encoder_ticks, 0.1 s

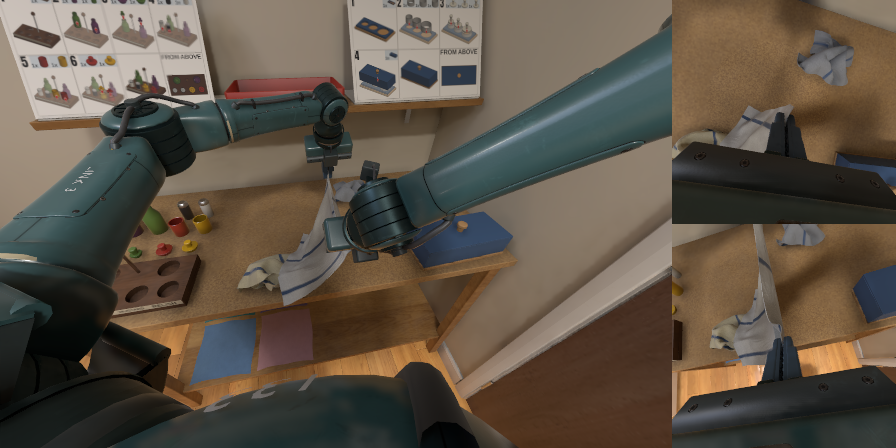R joints 135 -4 -123 115 -106 40 -79, 407 100 266, 54 30 -79, 49 -87 0, 2. L joints 99 31 -97 70 78 -81 71, 639 234 266, 34 17 -93, 50 -87 3, 2. Torso joints 400. Base. Head 19 41. Camera 109 27 576, 71 24 -66, 32 -95 0
3585,1999,649,3353,839,2503,1152,2,3174,2402,941,2848,2935,1127,2851,2,400,0,0,2048,2263,2519

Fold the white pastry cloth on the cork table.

3577,1995,627,3364,814,2519,1176,0,3154,2389,949,2839,2928,1157,2854,0,400,0,0,2048,2263,2519
